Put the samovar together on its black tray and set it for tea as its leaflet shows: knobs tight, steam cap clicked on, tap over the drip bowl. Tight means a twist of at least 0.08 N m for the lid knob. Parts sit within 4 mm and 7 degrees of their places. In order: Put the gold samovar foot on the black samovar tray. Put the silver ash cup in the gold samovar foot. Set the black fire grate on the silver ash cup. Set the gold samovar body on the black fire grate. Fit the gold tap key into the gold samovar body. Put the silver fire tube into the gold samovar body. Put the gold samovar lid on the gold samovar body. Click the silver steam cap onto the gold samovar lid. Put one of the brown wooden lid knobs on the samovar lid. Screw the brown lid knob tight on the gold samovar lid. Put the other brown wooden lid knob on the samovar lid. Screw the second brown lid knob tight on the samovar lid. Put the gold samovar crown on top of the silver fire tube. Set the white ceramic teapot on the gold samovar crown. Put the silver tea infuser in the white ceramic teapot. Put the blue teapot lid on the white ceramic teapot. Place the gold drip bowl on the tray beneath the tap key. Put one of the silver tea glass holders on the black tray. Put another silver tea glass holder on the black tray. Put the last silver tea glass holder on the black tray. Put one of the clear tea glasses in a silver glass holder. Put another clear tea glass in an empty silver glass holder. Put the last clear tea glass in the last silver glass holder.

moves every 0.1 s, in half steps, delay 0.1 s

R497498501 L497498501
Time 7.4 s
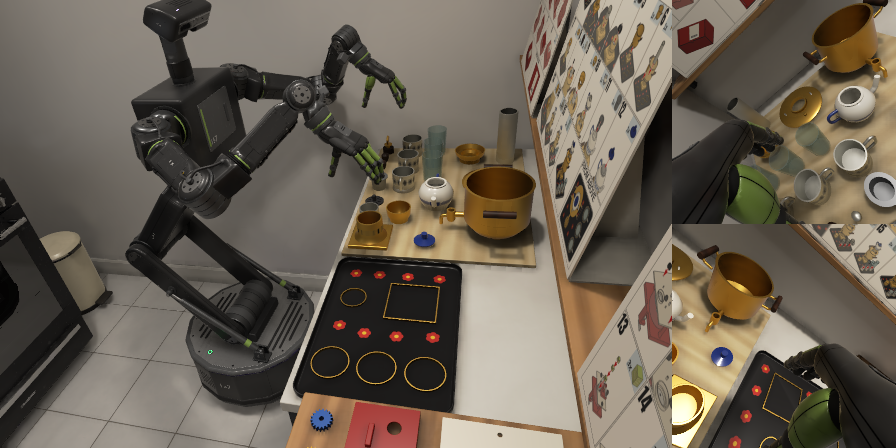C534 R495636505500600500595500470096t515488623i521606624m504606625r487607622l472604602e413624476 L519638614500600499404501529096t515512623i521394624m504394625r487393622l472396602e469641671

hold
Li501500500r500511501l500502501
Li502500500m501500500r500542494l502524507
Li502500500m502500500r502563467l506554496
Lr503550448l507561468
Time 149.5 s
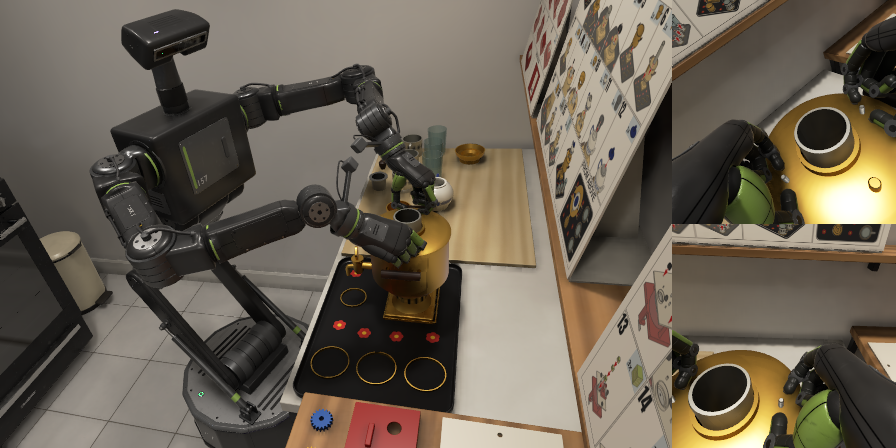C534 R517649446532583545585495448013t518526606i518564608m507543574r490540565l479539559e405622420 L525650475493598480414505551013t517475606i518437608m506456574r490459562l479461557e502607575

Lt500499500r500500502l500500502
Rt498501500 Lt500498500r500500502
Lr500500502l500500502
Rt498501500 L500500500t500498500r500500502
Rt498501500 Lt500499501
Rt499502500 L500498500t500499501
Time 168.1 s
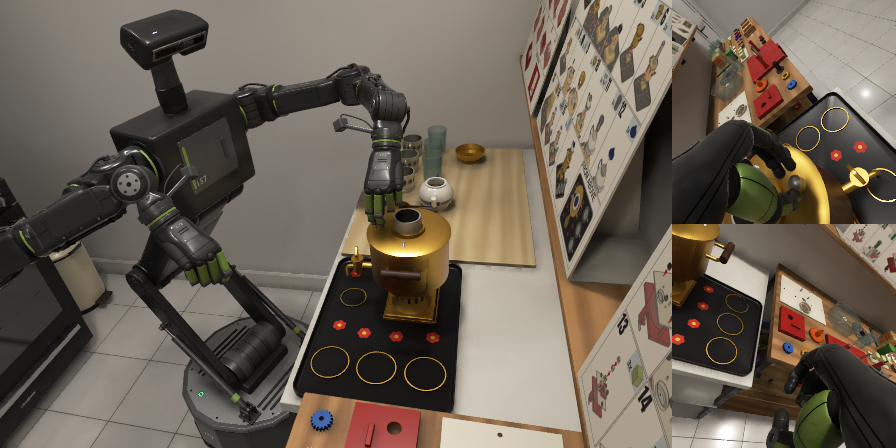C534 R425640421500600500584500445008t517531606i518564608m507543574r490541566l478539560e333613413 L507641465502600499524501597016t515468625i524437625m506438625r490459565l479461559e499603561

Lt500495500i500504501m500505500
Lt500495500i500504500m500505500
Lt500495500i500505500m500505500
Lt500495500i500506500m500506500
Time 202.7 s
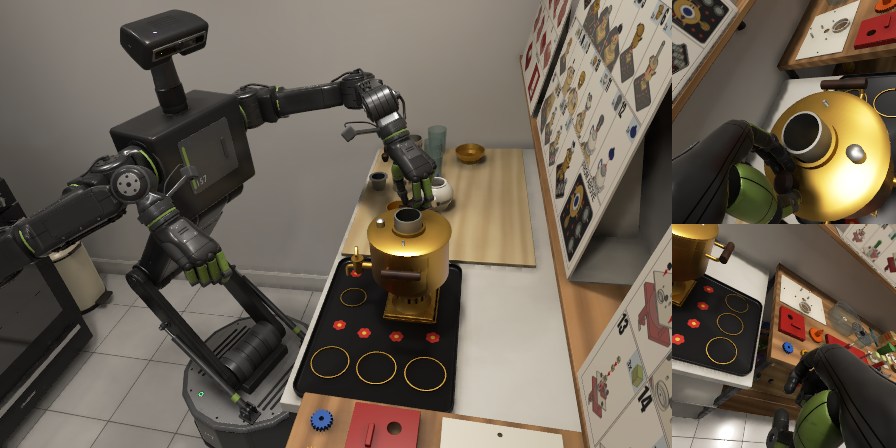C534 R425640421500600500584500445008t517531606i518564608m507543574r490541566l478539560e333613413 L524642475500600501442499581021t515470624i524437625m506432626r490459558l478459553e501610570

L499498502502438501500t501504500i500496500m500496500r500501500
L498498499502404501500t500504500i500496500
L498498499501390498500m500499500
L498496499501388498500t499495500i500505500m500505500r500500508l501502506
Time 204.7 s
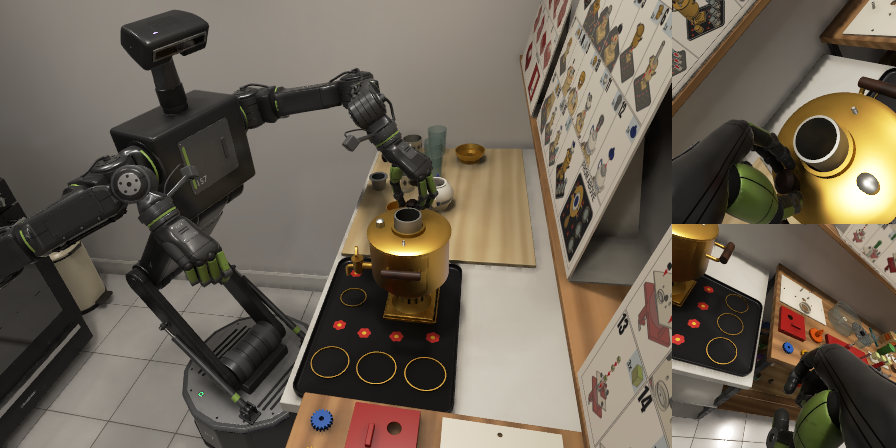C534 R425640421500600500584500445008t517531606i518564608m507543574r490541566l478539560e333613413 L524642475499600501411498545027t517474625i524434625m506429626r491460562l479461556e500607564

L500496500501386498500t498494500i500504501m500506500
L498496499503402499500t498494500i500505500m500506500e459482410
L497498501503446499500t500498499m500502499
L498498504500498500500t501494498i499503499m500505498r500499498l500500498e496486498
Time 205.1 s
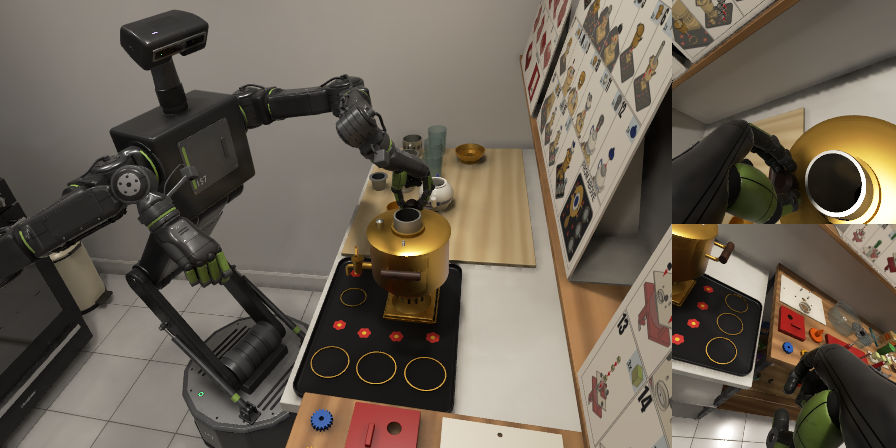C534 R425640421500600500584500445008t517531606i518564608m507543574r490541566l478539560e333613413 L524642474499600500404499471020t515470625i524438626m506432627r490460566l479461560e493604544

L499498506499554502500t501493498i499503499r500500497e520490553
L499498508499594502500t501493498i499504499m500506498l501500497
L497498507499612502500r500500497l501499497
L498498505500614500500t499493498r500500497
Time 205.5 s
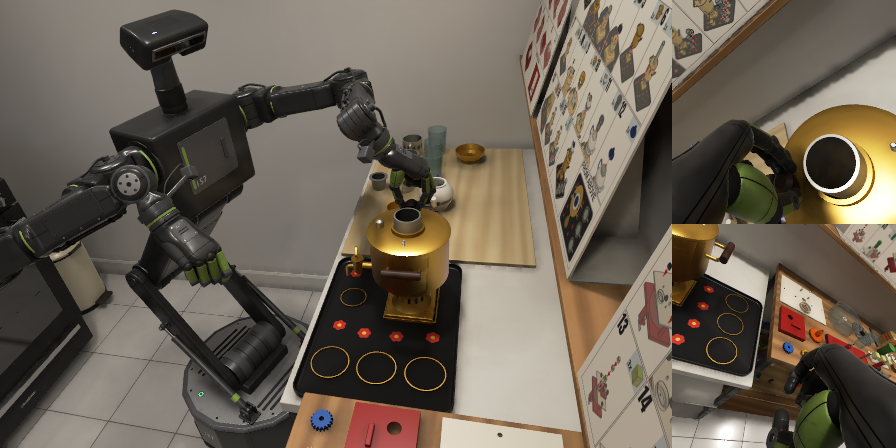C534 R425640422500600500584500445008t517531606i518564608m507543574r490541566l478539560e334613413 L524642475498600501404498528018t517469624i523439626m506434626r490460563l479460557e499604558

L499498506498612499500i500503499r500500497l500500498
L500496504497598501500t498495499i500502499m500503499l500500499
L502496505497556501500t500498500i500501500m500501500r500500501l500500501
L501498503498508499500t500501500i500498500m500498500
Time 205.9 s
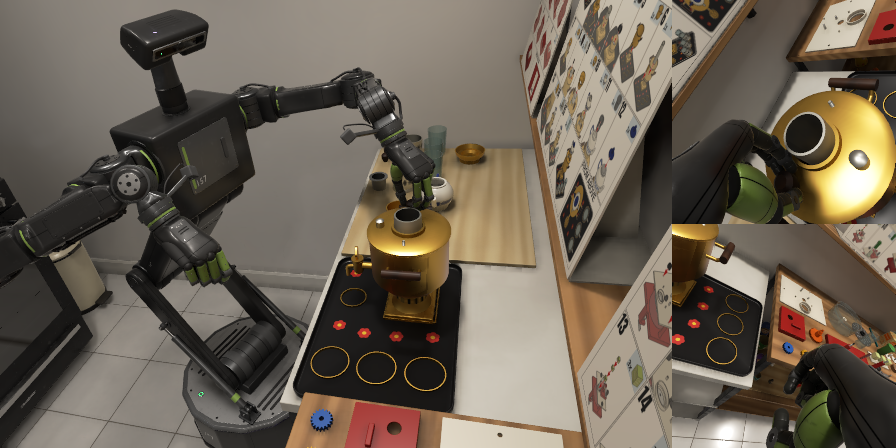C534 R425640422500600500584500445008t517531606i518564608m507543574r490541566l478539560e333613413 L524642475499600501440499580019t517470624i524439625m506434626r490460561l478460555e501609569

L501498503500452500500t500503500i500496500m500496500e497498477
L500498500500410500500t499505500i500493500m500494500r500500501
L499498497500390500500t499506500i499491500m500496500r500500502l500500501
L501496498501388498500t498495500i500503500m500506500r500500504l500501504
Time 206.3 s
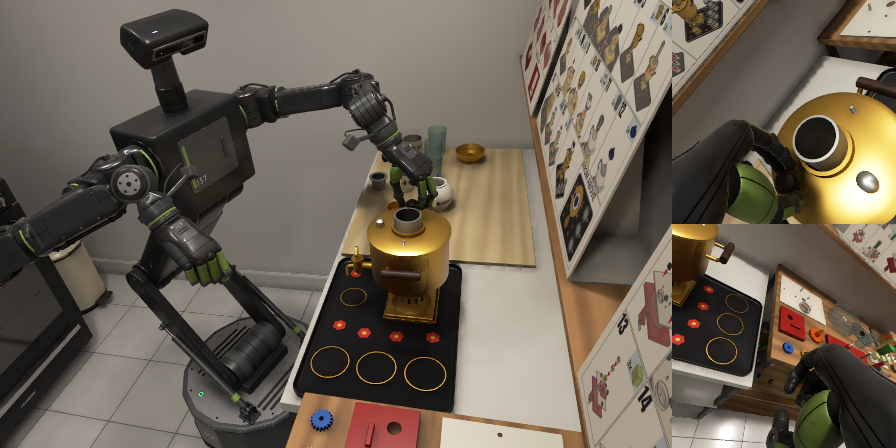C534 R425640421500600500584500445008t517531606i518564608m507543574r490541566l478539560e333612413 L524642475498600500407498538030t517475625i524432626m506428626r490460563l478460556e500607560

L500496500501386498500t498494500i500505500m500506500e465480401
L500498500501398498500t499494500m500506500e460478403
L497496501501440498500i500501500m500502499l501500500
L498496504501492498500t501495498i500502499m500504498r500499498l501500498e493486490
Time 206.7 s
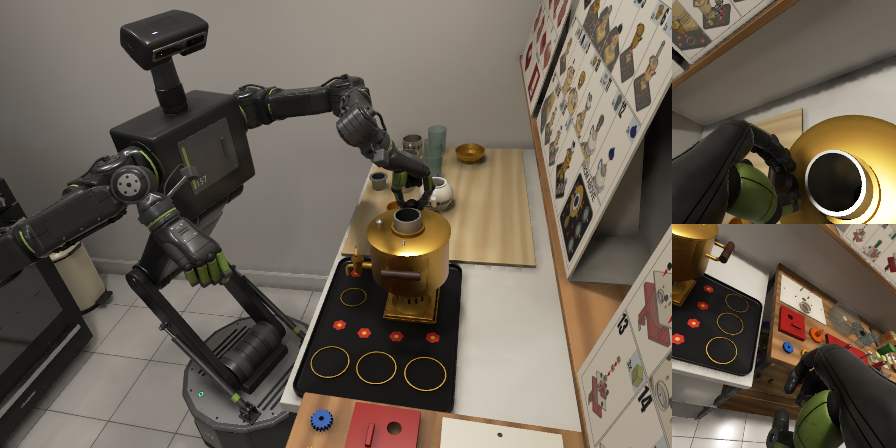C534 R425640421500600500584500445008t517531606i518564608m507543574r490541566l478539560e333613413 L525642474499600499404499473021t515470625i524437626m506432626r490460566l478461560e494604546

L499498506502550501500t501494498m500505498r500500497l501500497e517490545
L499498508501592503500t500492498i499503499m500506498r500500497
L497498507499610502500r500500497l501500497
L498498505497612501500r500500497
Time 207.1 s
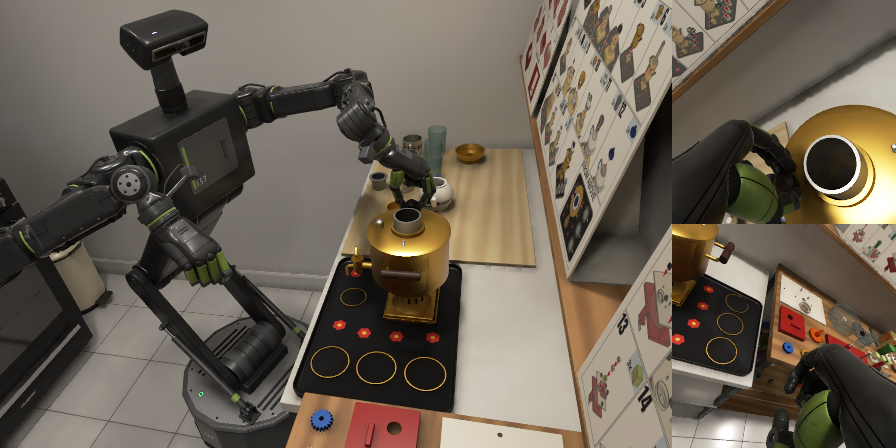C534 R425640422500600500584500445008t517531606i518564608m507543574r490541566l478539560e334613413 L524642475499600501401498515018t517469624i523438625m507433626r490460563l479461557e497603553

L499498506499612502500t497493498r500500497l500500498
L499498506498602499500r500500497l500500498
L502498505496564498500
L503498503498524499500
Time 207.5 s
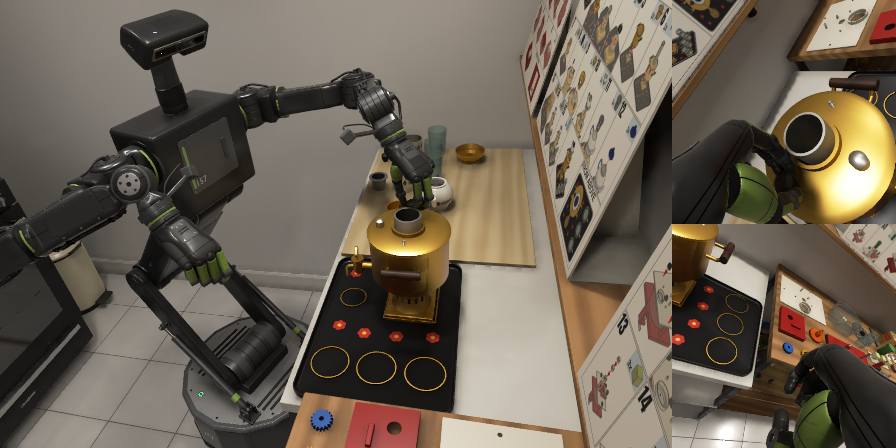C534 R425640421500600500584500445008t517531606i518564608m507543574r490541566l478539560e333613413 L524642475500600501438499579018t517469624i523439625m507434626r490460559l479461554e501609568

Lt497493498i500502500r500499499l500499499
hold
Lt498496499i500501500m500504499
L500498504497498501500t499499500m500501500
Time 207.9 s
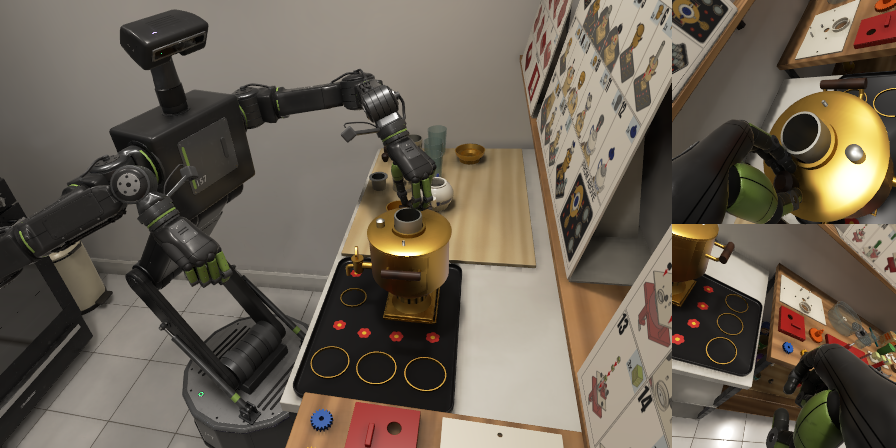C534 R425640421500600500584500445008t517531606i518564608m507543574r490541566l478539560e333613413 L524642475500600501442499582018t517469624i523439625m507434626r490459558l479460553e501610569

L500498504497490501500t500501500i500498500m500499500r500501501l500501501
L501498503500452500500t500503500i500496500m500497500
L499498502500412500500t500505500i500494500m500495500
L498496499501392498500t499506500i500494500r500500502l500500502
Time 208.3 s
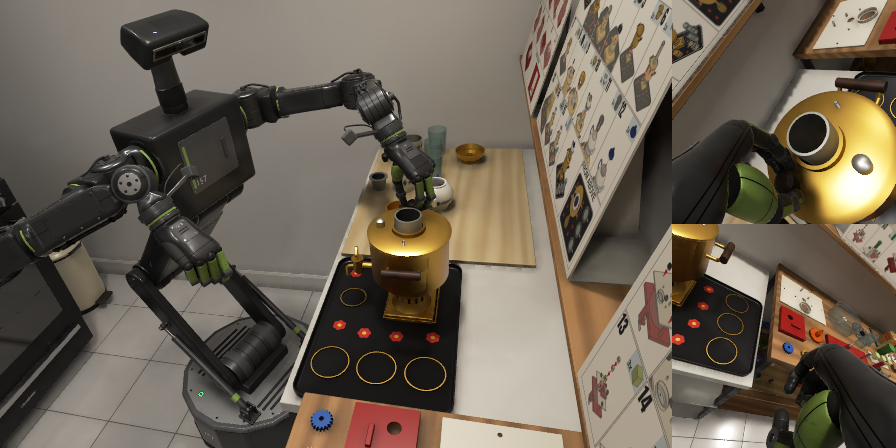C534 R425640422500600500584500445008t517531606i518564608m507543574r490541566l478539560e333613413 L524642475499600500418499557025t517472625i523435625m507430626r490460559l478461554e501608565

L498498499501388498500t498495500i500503500m500506499r500500507l501500506
L501498498501388498500i500504500m500507499
L500498500501394498500e460482403
L497496501501436498500t500498499i500500499m500501499
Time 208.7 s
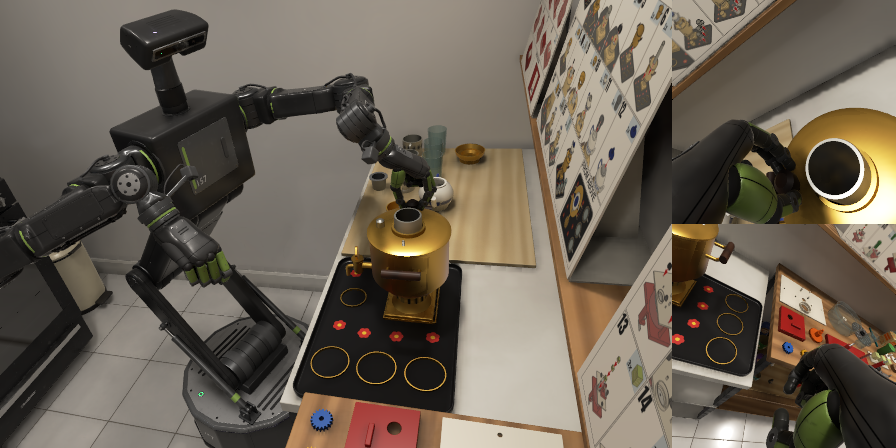C534 R425640421500600500584500445008t517531606i518564608m507543574r490541566l478539560e333613413 L525642475500600499402499480021t514470625i523436625m507433626r490460566l479461560e494605547

L498496504503486499500t501494498i500501500m499504499r500499498l500500499e489486484
L499498506502544501500t502493497i500502499m499504498r500500497l500500497
L499498508499588502500t501493498e532500580
L499498508499610502500m500505498r500500497l501500497e535518594
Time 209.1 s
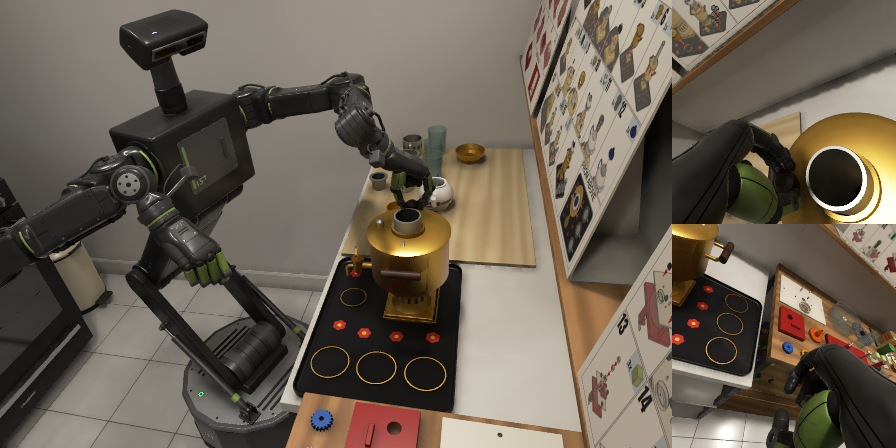C534 R425640421500600500584500445008t517531606i518564608m507543574r490541566l478539560e334612413 L524642475500600500400500503019t517469624i524437625m506433625r491460563l479461557e497603553

L498496505499614502500t498494499m500504499r500500497e527528591
L498496504499612502500l500500498
L498496504497604501500t498495499m500503499r500500498l500500498
L500496504496568500500t500498499i500501500m500501500r500499500l501500500
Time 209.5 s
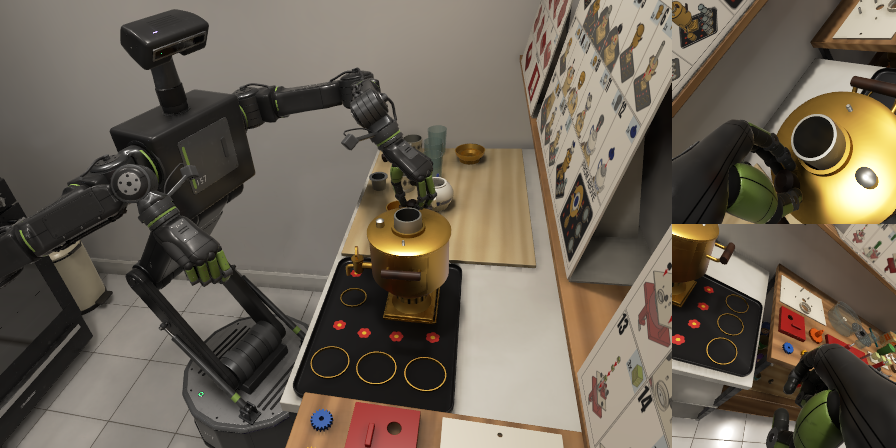C534 R425640422500600500584500445008t517531606i518564608m507543574r490541566l478539560e333613413 L524642475499600501433499574019t516469624i524437624m506433625r491460560l479461555e501609568

L501496503498520499500t501501500i500499500m500499500r500500501l500500501
L499498502500462500500t500503500i500497500m500497500
L497498501500414500500t500503500i500496500m500496500r500500501l500500501
L498498499498392499500
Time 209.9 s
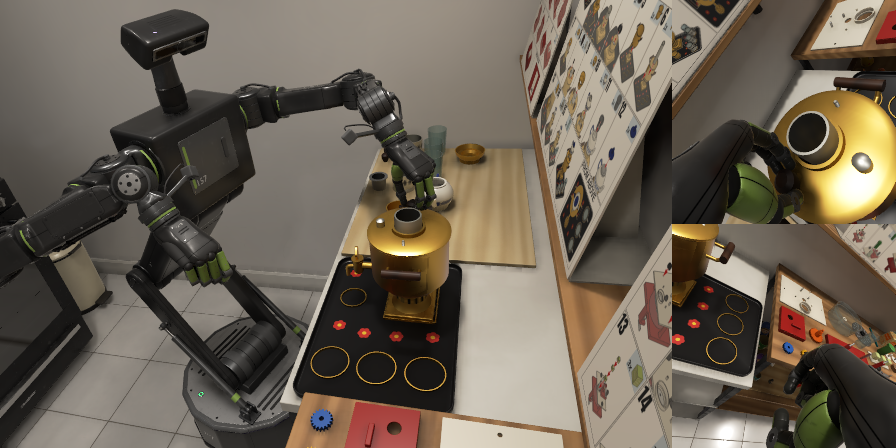C534 R425640422500600500584500445008t517531606i518564608m507543574r490541566l478539560e333613413 L524642475499600500419499559025t517472624i524434625m506430625r491460562l479461556e501608566

L501496498499388497500t498496500i500502501m500505500r499500505l500500504
L501496498501388498500m500505500
L500498500503392499500i500504500m500505500e459478396
L497498501503432499500t500499500i500501500m500502499
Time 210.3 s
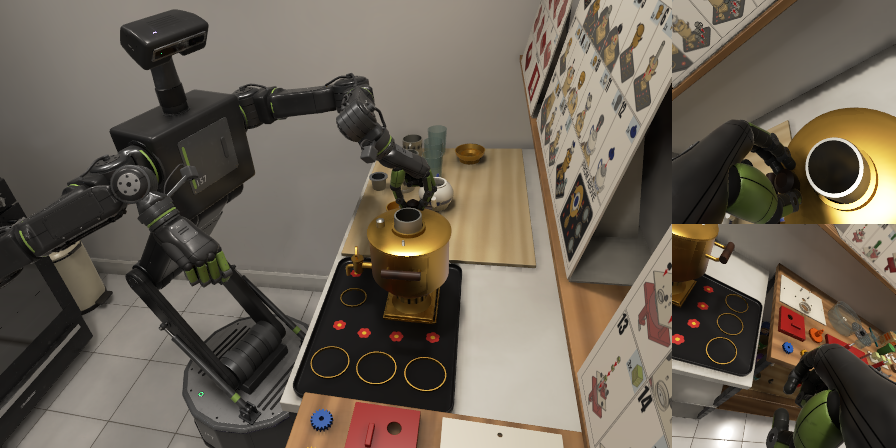C534 R425640421500600500584500445008t517531606i518564608m507543574r490541566l478539560e333613413 L525642475499600499400499491022t515470625i524435626m506432626r490460566l479461559e497606552

L497496503501480498500t501495498i499502499m500504498r500499498l500500499e487484479
L499498506500538500500t501493498m500505498r500500497l501500497
L499498508499586502500t501493498i500503499
L499498508499610502500t500494499i500502500r500500497l501500497
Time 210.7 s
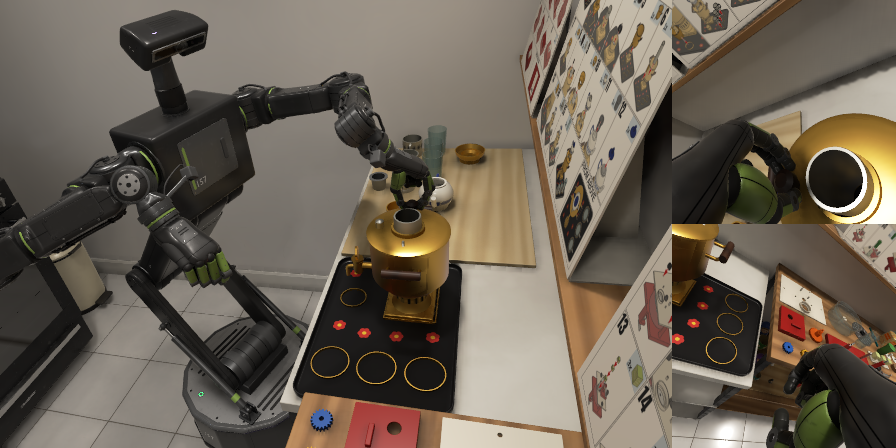C534 R425640421500600500584500445008t517531606i518564608m507543574r490541566l478539560e334613413 L524642474500600500400500491020t516469624i523436625m506433625r490460564l479461558e494603547

L499498506499614502500r500500497
L499498506500612500500r500500497l500500498
L500498504498606499500l500500498
L500498504497570501500t499498500i500501500m500502500r500499500l501500500
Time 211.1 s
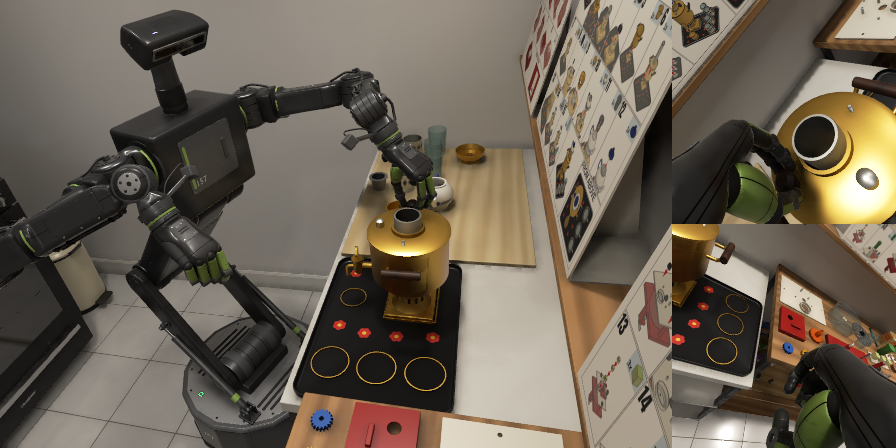C534 R425640422500600500584500445008t517531606i518564608m507543574r490541566l478539560e333613413 L524642475500600501431499573019t517469624i524437625m506433625r490460560l479461555e501609568

L501498503497526501500t500501500i500499500m500499500r500500502l500500501
L499498502500468500500t500503500i500497500m500497500
L500498500500418500500t500505500i500495500m500495500r500500501l500500501
L500498500501392498500m500496500
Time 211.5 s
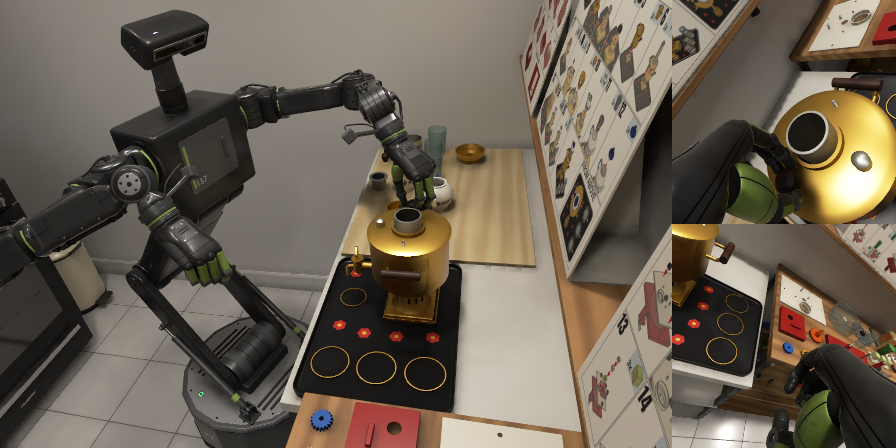C534 R425640422500600500584500445008t517531606i518564608m507543574r490541566l478539560e333613413 L524642475499600500420499561026t517472625i524434625m506430626r490460562l479461556e501609566

L498496499501388498500t498496500i500504500m500505500r500499504l500500504
L501496498501388498500m500506500
L501496498501392498500i500505500m500506500e460480399
L499498502501426498500t500497499i500501500m500501499
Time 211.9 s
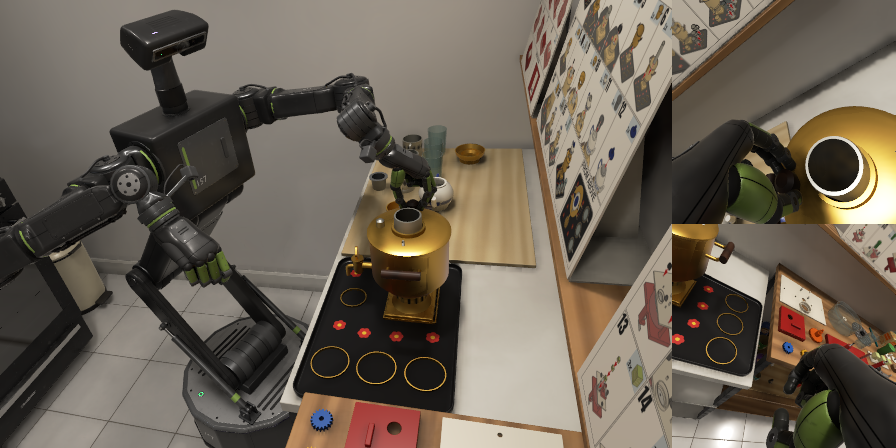C534 R425640421500600500584500445008t517531606i518564608m507543574r490541566l478539560e333613413 L525642474499600499401499483021t515470625i524437626m506432626r490459566l478461559e495605547

L498496504501474498500t501493498i499501499m500503498r500500498l501500498e485482474
L499498506502532501500i499502499r500500497
L499498508500582500500t501492498i500504499m500505498l501500497
L499498508499606502500i500504499r500500497
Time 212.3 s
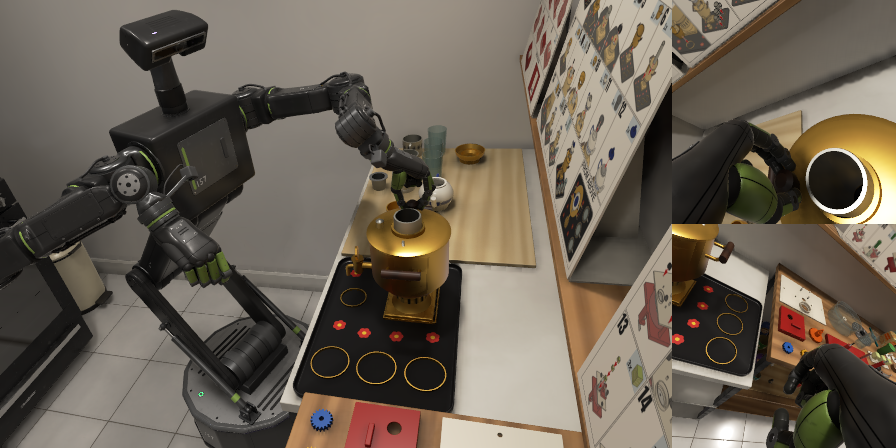C534 R425640421500600500584500445008t517531606i518564608m507543574r490541566l478539560e334613413 L525642474500600500401500489020t516469624i523437625m506433625r490459564l479461558e494603547

L499498508499614502500t499493498r500500497l500500498
L498498505499612502500r500500497l500500498
L498498504498608499500
L500496504498578499500t498493498m500504499r500499497l500499498
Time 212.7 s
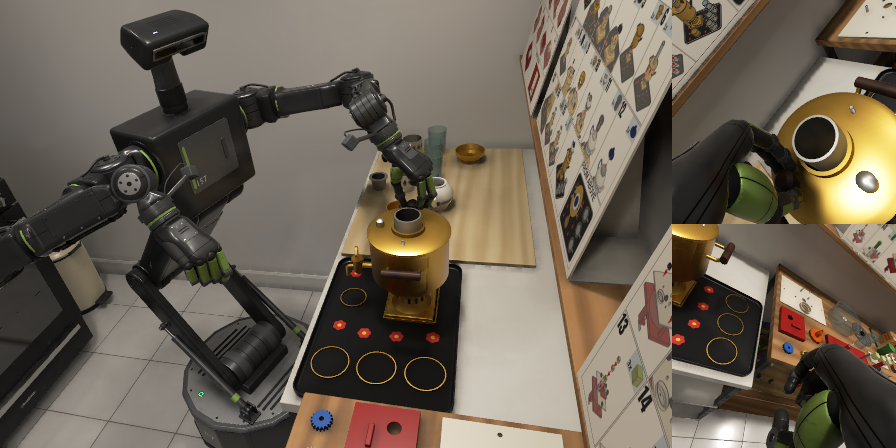C534 R425640422500600500584500445008t517531606i518564608m507543574r490541566l478539560e333613413 L524642475499600501424499565019t517469624i524438625m506433625r490460561l479461555e501608565

L503496503498534499500
Lt498494498l500499498
Lt498495499i500501500m500503499r499499499
Lt498496499r499499500l501500500
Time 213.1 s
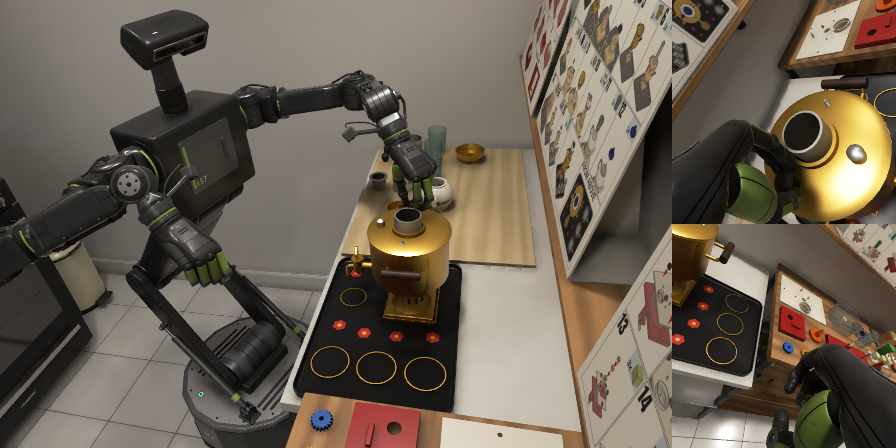C534 R425640421500600500584500445008t517531606i518564608m507543574r490541566l478539560e333613413 L525642475500600501442500582019t516469624i524438625m506433625r490459558l478459553e501611570

Lt499498500m500501500r500500501l500500501
L498498504499496502500t501500500i500500499m500499500r501501500
L498498504500464500500t500502500i500498500m500497500
L497498501500420500500t500504500i500495500m500496500
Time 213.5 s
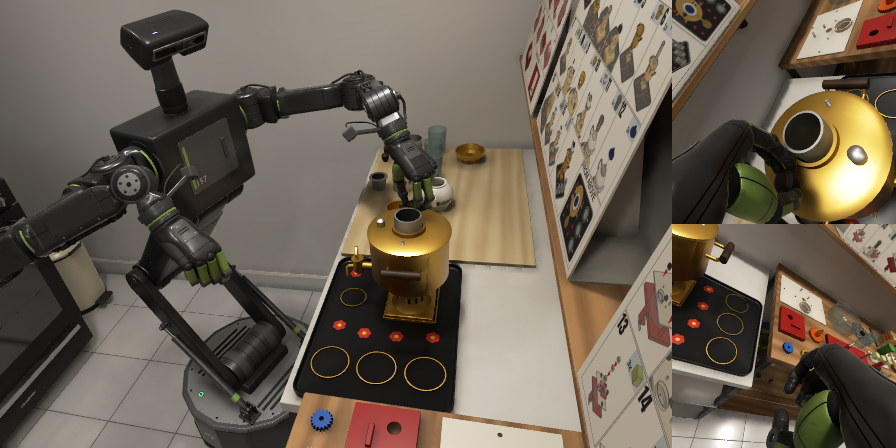C534 R425640421500600500584500445008t517531606i518564608m507543574r490541566l478539560e333613413 L524642475499600500434499575022t517470625i524436625m506431626r491459558l478459553e501610569

L498498499501396498500t500504500m500497500
L498496499501388498500t499498500i499500500m500503500r499501505l501501504
L498496499501388498500t499495500i499500500m500505500r499501508l501502506
L498498499501388498500m500506500e460480397
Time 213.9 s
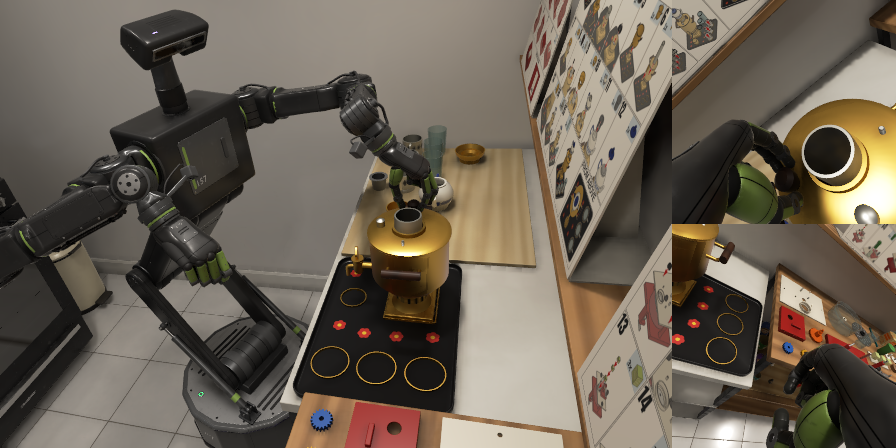C534 R425640421500600500584500445008t517531606i518564608m507543574r490541566l478539560e333613413 L524642475499600499401499515025t516472625i524433625m506430626r490460561l479460556e499607558

L497498501501422498500t500498499i500501500m500501499
Lt500494498i500503499m500502498r500499498l500499498e483484469
L498498505502528501500r500500497l501500497
L499498506502580501500t500495499i500503500m500504499r500500497l501500497e527494571
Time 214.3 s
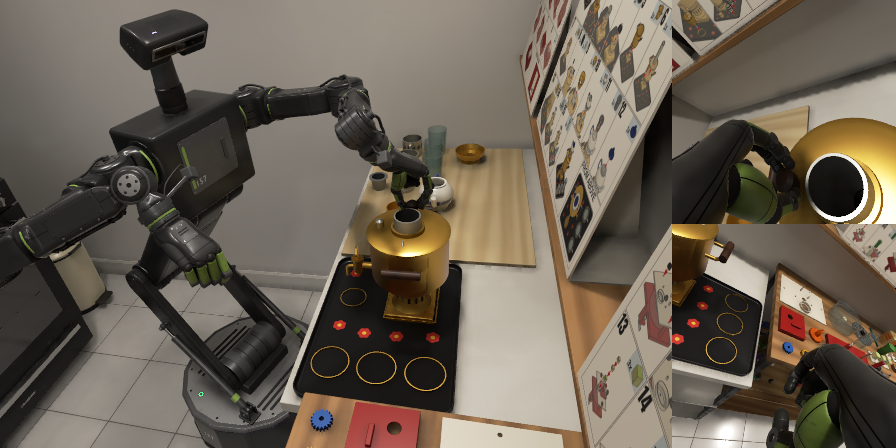C534 R425640421500600500584500445008t517531606i518564608m507543574r490541566l478539560e333613413 L524642474500600500402500480020t516468624i524434625m506431625r490460564l479461557e494603546

L499498508499606502500t500497499i500502500r500500497l500500498
L499498508499612502500t500496499l500500498
L498498505499612502500t499495498i499503499r500499498l500499498
L498498504499610502500t498494498r500499498l500499498
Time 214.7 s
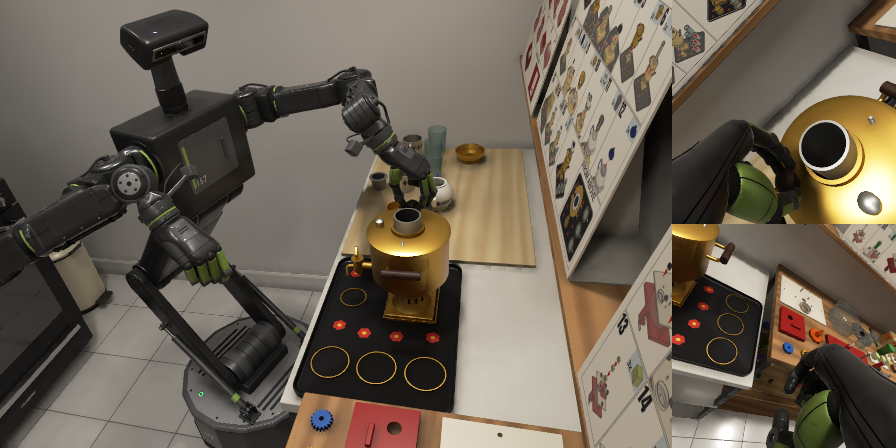C534 R425640422500600500584500445008t517531606i518564608m507543574r490541566l478539560e333613413 L524642475499600501417499556020t517468624i524435625m506432625r490460561l479461555e500607565

L500498504497580501500r500499498
L501496503496538498500t499494499i500502500r500499498l500499498
L499496502498510499500
Lt499496500i500501500m500502500r500499499
